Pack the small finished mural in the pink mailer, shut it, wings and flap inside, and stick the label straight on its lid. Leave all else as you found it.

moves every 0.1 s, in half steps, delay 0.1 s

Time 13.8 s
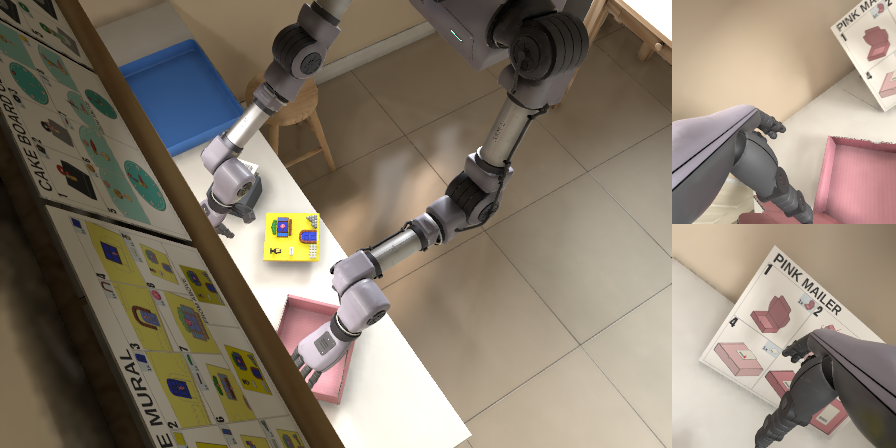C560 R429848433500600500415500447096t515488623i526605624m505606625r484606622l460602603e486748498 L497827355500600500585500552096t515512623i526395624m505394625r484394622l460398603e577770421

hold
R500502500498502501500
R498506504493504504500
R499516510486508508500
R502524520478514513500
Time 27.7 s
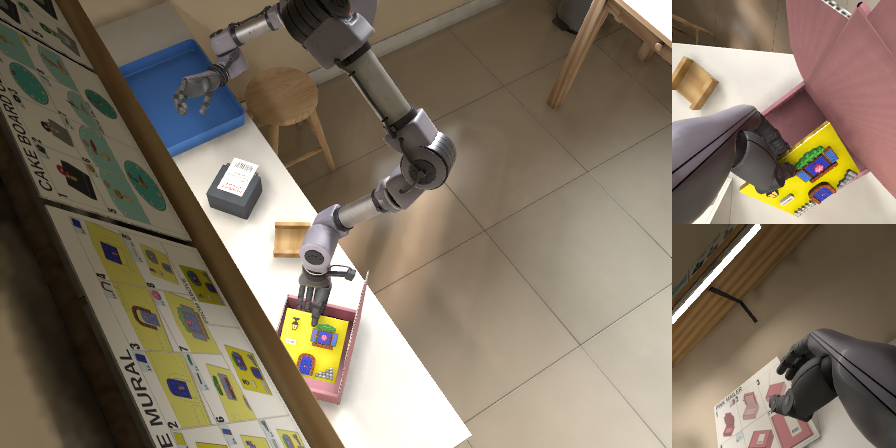C560 R412831528505506400405469494029t515525625i522569625m505569625r487570622l467571609e491784589 L496855387482562423486421440001t515466623i521450625m505450624r489450621l470443609e551748428

L500500500
R500500500t500503500i500498500m500498500r500498500l500498500 L499506498
R502502508501496497500t500506500i500495500m500495500r500495500l501495500 L499530498504500500500l500502499
R506506518503494494500t500506500m500495500 L498556497511500498500
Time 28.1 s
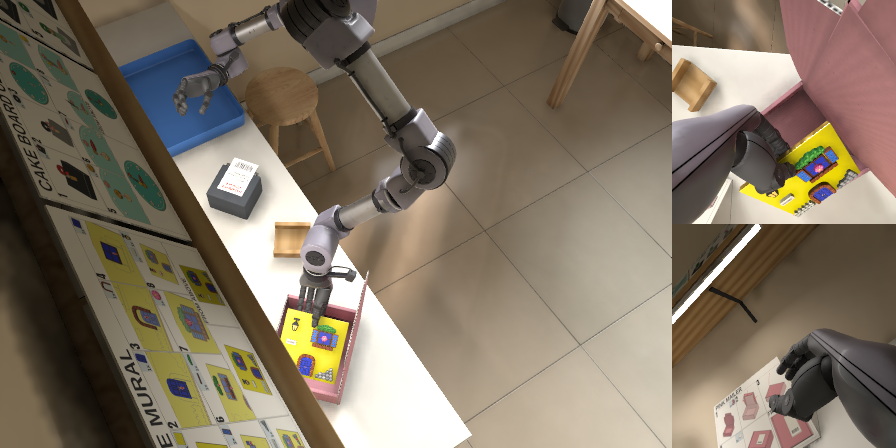C560 R412831528505506400405469494029t515525625i522569625m505569625r487570622l467570609e491784589 L497855386481562424485421440001t515466623i521450625m505450624r489450621l470445609e551748428

R507508524503492494500t500505500i500495500m500495500r500495500l501495500 L498564497512500497500
R507508524502492492500t500505500i500495500m500495500r500495500l501495500 L497558495514500496500t505470487i499518491m500504498r500502499
R506506522502492492500t500505500i500495500m500495500r500495500l501495500 L497540495511500496500t502489497i500506497m500502499r500501500
R508506521504492491500t500505500i500495500m500495500r500495500l501495500 L497522495510500497500t500501500i500499500m500499500r500499500l500499500
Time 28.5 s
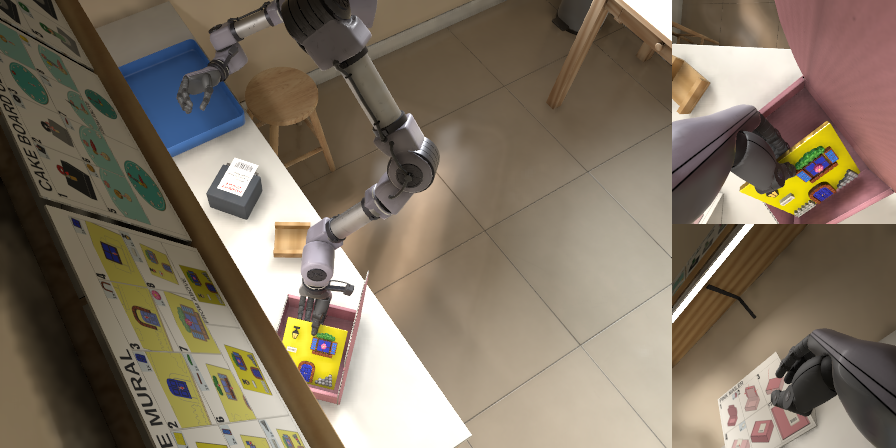C560 R413832533510507401404474488015t515532625i522562625m505563625r488563622l468564609e491784592 L496868386482568429483427434001t515466623i521450625m505450624r489450621l471447608e544757431

R506508522505492493500t500505500i500495500m500495500r500495500l501495500 L501510497508500498500
R507508524503494494500t500505500i499495500m500495500r500495500l501495500 L501506497511500498500t500500499i500499500m500499500r500499500l500498500
R506506522503494494500t500505500i499494500m500495500r500495500l501495500 L499508498514498496500i500499500m500499500l500498500
R509506523504492491500t500505500i499494500m500495500r500495500l501495500 L501512497516498495500t500501500i500497500m500497500r500497499l499496500
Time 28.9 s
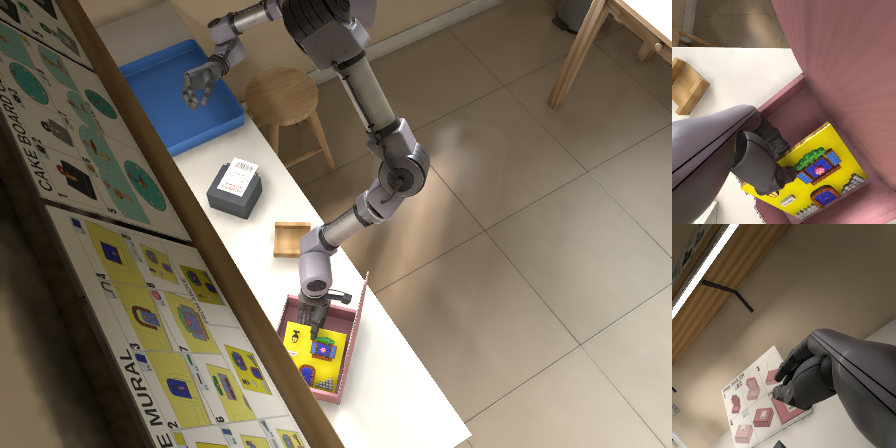C560 R415834538516509402404480482003t515538625i521556626m505556626r488557622l470558609e490784596 L496872385483573434482432429006t514469624i521449625m505448624r489448622l470445608e540759430

R508506521504492491500t501506498i500497499m500498499r500495500l501496500 L501514497518500494500t501505500i501490500m500491500r499491500l499494501
R508506521505492493500t502519492i499490495m500495497 L499516498520500495500t501509500i501487500m500487500r499487500l499493501
R508506521503492494500t505533483i499482491m500491495 L499516498520500495500t501510501i501486501m500486501r499486500l498491501
R506506522503494494500t504525489i499486494m500493497 L500518496520500495500t500505501r499490500l498492500
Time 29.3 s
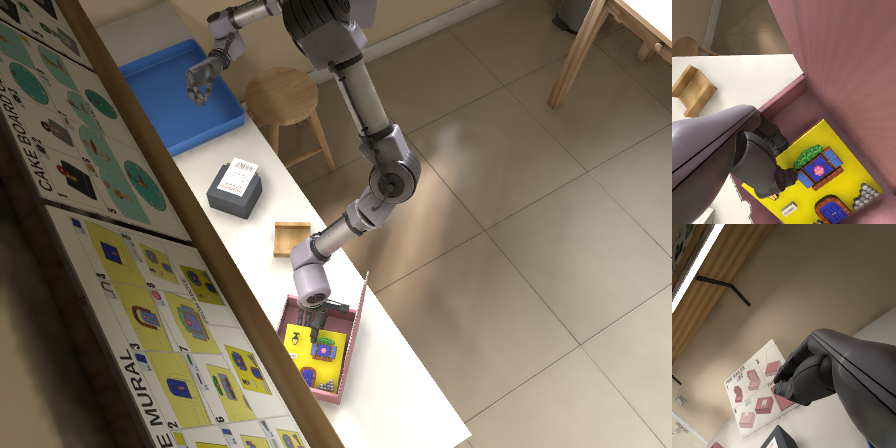C560 R417835542522511403404486476000t515544624i521553625m505552625r489551622l471552609e490783599 L496875385486582444480443421019t515474623i522440625m505440624r488440622l469439609e535760426

R503502512502496496500t503514495i499491497m500496499 L500520496518500494500t500500501l498491500
R502500503501498497500t501504498i500495498m500498499 L498520497518500494500t500497500l499496500
Rt501499499i500497499m500499500 L498522497516500495500t500497500l500499500
L498520497514500496500t500499500i500499499m500499500l500501500
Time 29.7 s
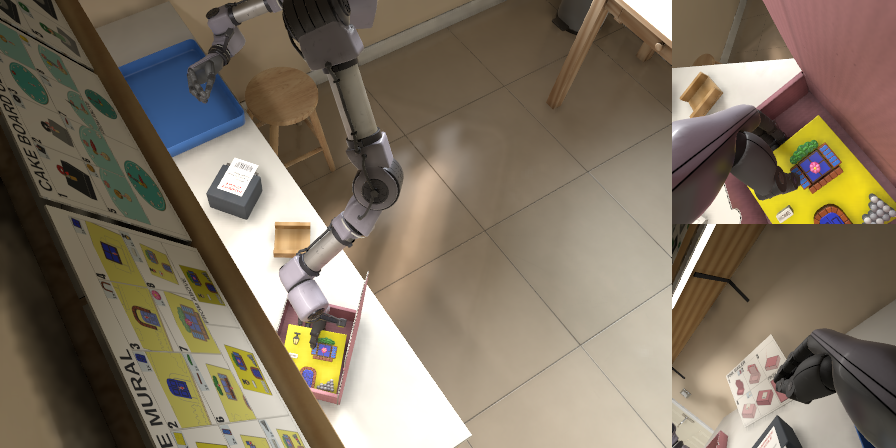C560 R418836545526512404404490473000t514546623i521554626m505552625r489551622l471552609e490783601 L496880385489589456478455413032t515478625i522431626m505431625r487430622l467429609e526764424

L501514502514500496500t500503500i500495499m500495500r500496500l499497500
L500508504512498497500t500508500i501492499m500492500r499492500l499493500
Rt500503499 L501506506511500496500t500510500i501490499m500491500r499491499l498491500
L501504506511500496500t500510500l499494500
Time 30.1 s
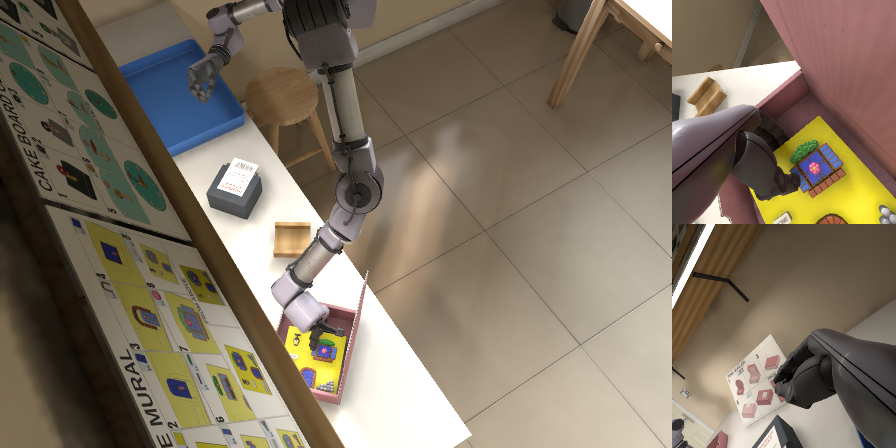C560 R418836545526512404404490473000t514543623i521553626m505552625r489551622l471552609e490783601 L496883386491593465478464409040t515480624i523425625m505426625r487425622l466426610e518767424

L501500506510500497500t500503500i500498500m500497500r500498500
L500498504508500498500t500499500i500502501m500499500
L502498503508500498500
L500494504508500498500
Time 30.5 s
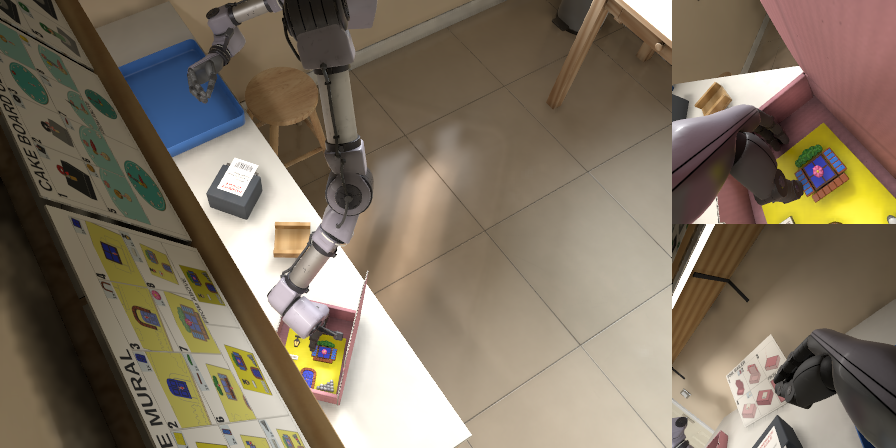C560 R418836545526512404404490473000t514543623i521553626m505552625r489551622l471552609e490783601 L497884387493596472477471407053t515487624i524419625m505420625r486420621l465420610e513768424

L501478502
L502460499500500500500t500501500i500498500m500498500r500498500l500498500
L501436490490500503500t500505500i501495500m500494500r500495500l499496500
L497422490482500506500t500508500i501492500m500491500r499492500l498492500
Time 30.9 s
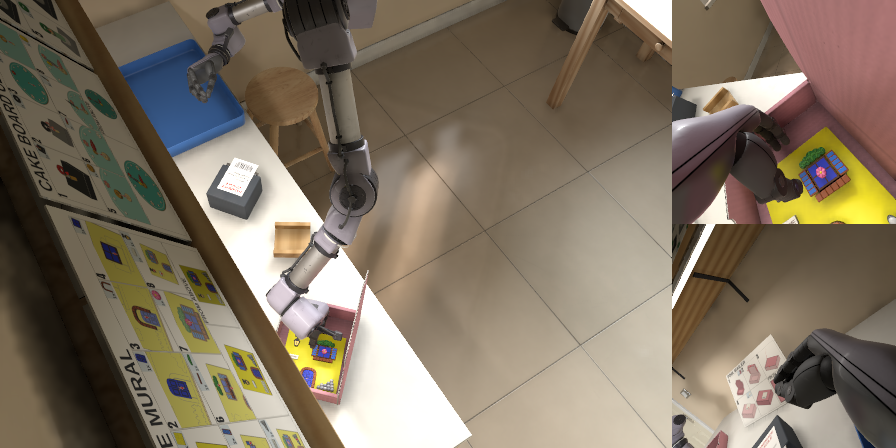C560 R418836545526512404404490473000t514543623i521553626m505552625r489551622l471552609e490783601 L497879388494597475476474406051t515486624i523420626m505420625r486420622l465420610e518764421

L498424524494500501500t500511500i501490500m500490500r499490500l498491499
L498434568513500495500t500511500i501489500m500490500r499489500l498492498
L501446594526500489500t500511500i501489500m500489500r499489500l498492497
L508450609532500488500t500511500i501490500m500489500r499490500l498492496
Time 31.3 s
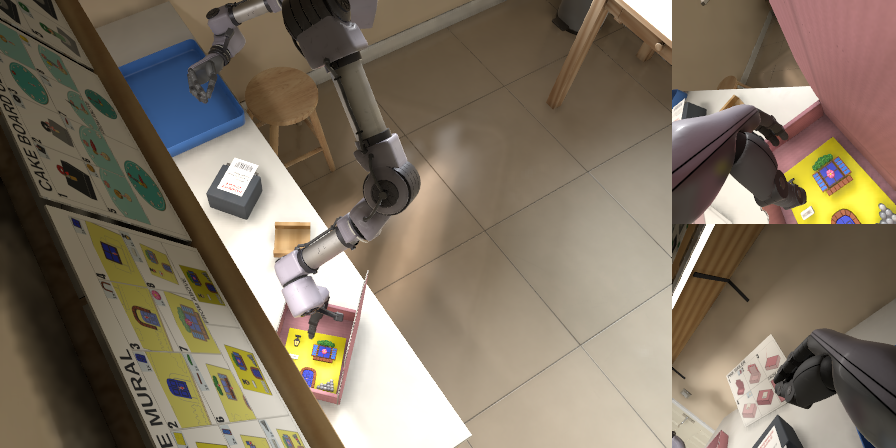C560 R418836545526512404404490473000t514543623i521553626m505552625r489551622l471552609e490783601 L496863393494596472476471407074t515497625i525409626m505409625r485408622l463409608e533748413

L511450614537500488500t500511499i501493500m500489500r499490500l498492496
L512450613537500488500i501493499r499493500l499493497
L515448614537500488500t500504499r500496500
L518448610535498489500r500498500
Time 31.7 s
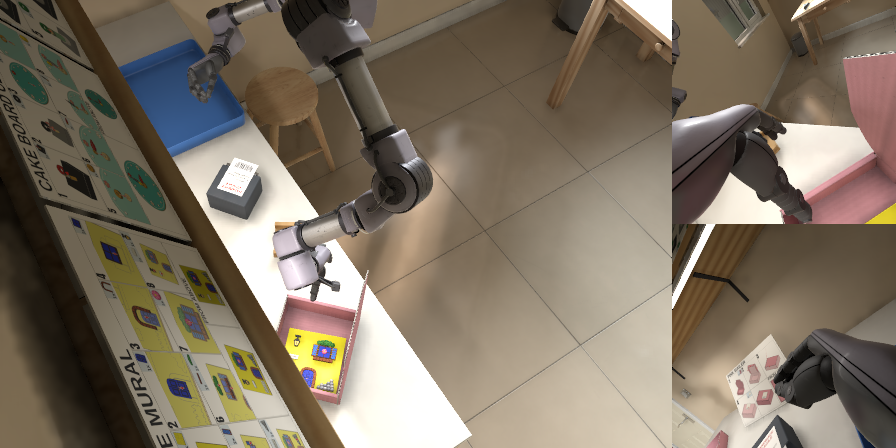C560 R418836545526512404404490473000t514543623i521553626m505552625r489551622l471552609e490783601 L499852418503600496474497403096t515511623i526397625m505395626r484395622l461401605e537741409

L517446608533498490500m500499500
L516442607533498490500
L517440606534498492500
L519438605534496492500
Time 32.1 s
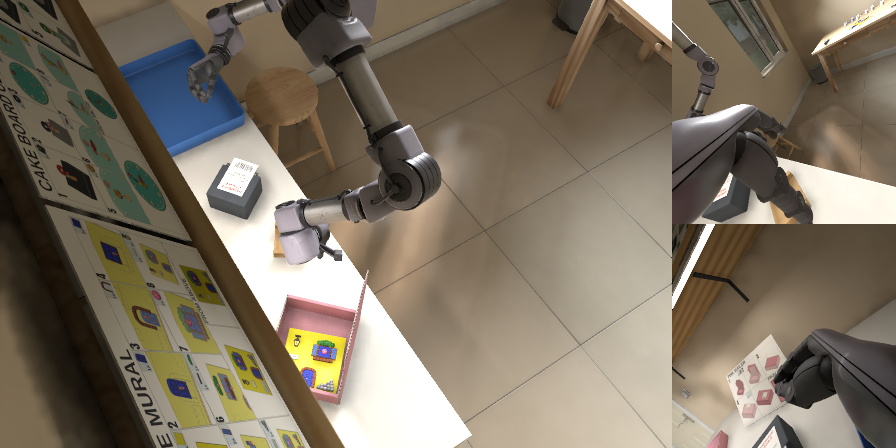C560 R418836545526512404404490473000t514543623i521553626m505552625r489551622l471552609e490783601 L503840442511597520476522405096t515512623i526396625m505394626r484393622l460398603e540737409

L518436603534494492500
L517438597533494493500
L512458565522496494500
L504486523
